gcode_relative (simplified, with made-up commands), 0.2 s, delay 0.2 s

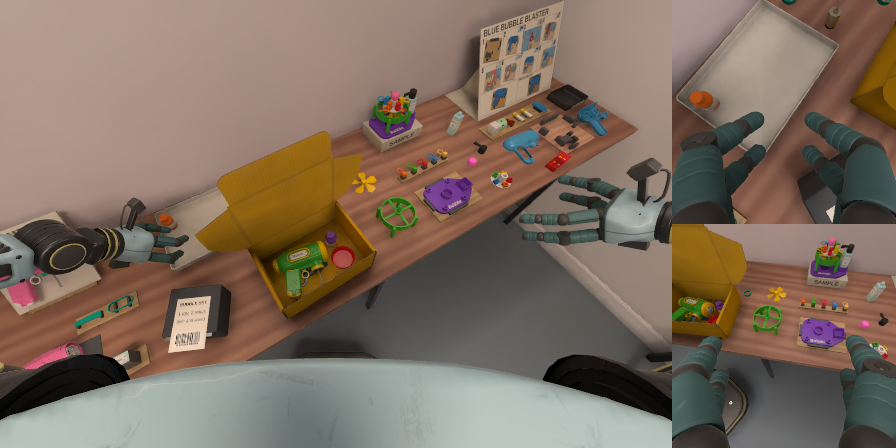R 386 -383 308, 59 49 -64, 64 -77 0, 112, tips 19 -66 131, 19 66 131, -19 66 131, -19 -66 131. L 396 384 147, 46 -22 -86, -41 -91 1, 37, tips 19 27 131, 19 -26 131, -19 -26 131, -19 27 131. Base. Head 0 60. Camera 118 0 710, 50 0 -87, 0 -100 0

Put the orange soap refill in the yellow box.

T2 G91 G1 X33.8 Y31.6 Z-4.2 A-1.5 B-3.0 C3.0 S36.5
